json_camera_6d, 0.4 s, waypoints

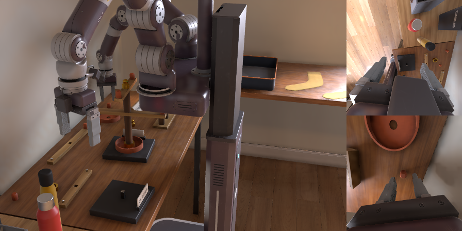R -326 -88 2057, 0 90 43, -99 6 -11, 44. L -235 47 1030, 1 90 43, -82 -24 51, 94. Base. Camera 856, -1 -90 -43
{"right": {"position": [-0.326, -0.088, 2.057], "rotation": [0.122, 0.431, -0.894, -0.993, 0.056, -0.108], "gripper": 0.044}, "left": {"position": [-0.235, 0.047, 1.030], "rotation": [-0.566, 0.359, -0.742, -0.824, -0.240, 0.513], "gripper": 0.094}, "base": [0.000, 0.000, 0.000]}

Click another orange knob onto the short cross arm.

{"right": {"position": [-0.324, -0.056, 2.069], "rotation": [0.122, 0.431, -0.894, -0.993, 0.056, -0.108], "gripper": 0.044}, "left": {"position": [-0.235, 0.047, 1.030], "rotation": [-0.566, 0.359, -0.742, -0.824, -0.242, 0.512], "gripper": 0.094}, "base": [0.000, 0.000, 0.000]}
